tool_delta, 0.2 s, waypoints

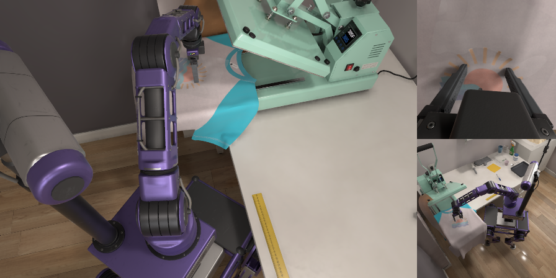R -97 887 859, 1 100 -1, 5 -1 -100, 70. Camera 1033, -5 85 53, 100 6 0

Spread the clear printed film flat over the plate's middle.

R503500502500500495500
